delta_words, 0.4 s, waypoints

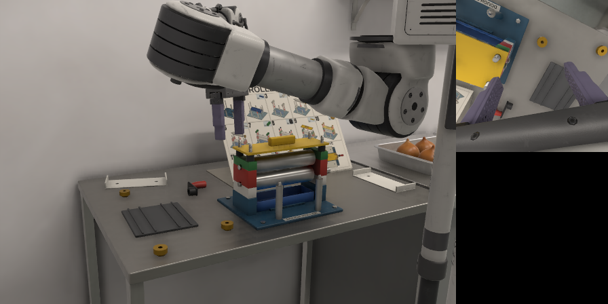R 5 191 917, 5 99 -9, -45 -6 -89, 82. Base. Camera 400, 0 25 97, 100 0 0

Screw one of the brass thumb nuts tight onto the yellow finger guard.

R left 13 down 98 near 39 tipaway 3 ccw 34 tipleft 4
